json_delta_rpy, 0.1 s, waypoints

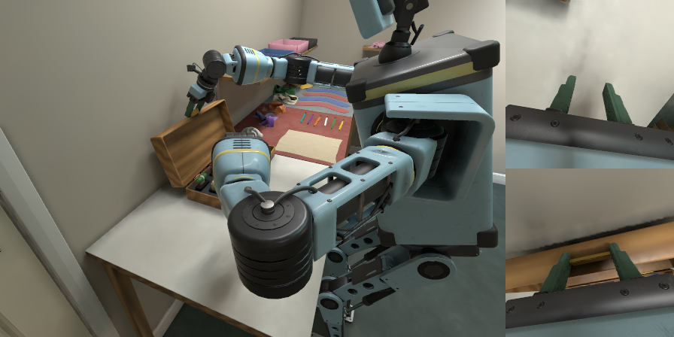R 736 -38 1028, 50 1 -86, -1 -100 -1, 60. L 389 280 894, 0 1 -100, -100 -3 0, 43. Base. Camera 177 738 1374, 30 -78 -55, -92 -38 3

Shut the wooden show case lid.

{"right": {"position": {"x": -5.8, "y": 0.2, "z": 2.0}, "rotation": {"roll": -0.2, "pitch": 0.5, "yaw": 0.0}, "grip": 0.50}, "left": {"position": {"x": 0.0, "y": -0.1, "z": 0.1}, "rotation": {"roll": 0.1, "pitch": 0.0, "yaw": 0.0}}, "base": {"forward": -0.3, "left": 0.0, "turn_left": 0.0}}
